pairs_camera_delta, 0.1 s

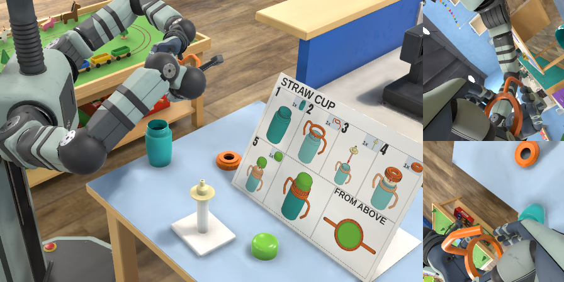R -91 -164 1370, -36 -63 69, 6 72 69, 81, tips 12 -9 104, 18 88 105, 3 88 105, -10 88 102. L -100 -168 1378, 38 64 -67, 89 -5 46, 64, tips 13 0 106, 17 -78 107, 3 -76 105, -10 -75 102. Base. Camera 902, 0 -82 -57

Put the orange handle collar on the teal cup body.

R: position x=+0 y=+2 z=-2 thumb thumb_x=+0 thumb_y=+1 thumb_z=+0 index index_x=+0 index_y=+0 index_z=+0 middle middle_x=+0 middle_y=+0 middle_z=+0 ring ring_x=+0 ring_y=+0 ring_z=+0 | L: position x=-1 y=-1 z=+1 grip=-15 thumb thumb_x=-1 thumb_y=-13 thumb_z=+1 index index_x=+0 index_y=+2 index_z=+0 middle middle_x=+1 middle_y=+10 middle_z=-1 ring ring_x=+0 ring_y=-1 ring_z=+0 | base forward=+0 left=+0 turn_left=+0.0
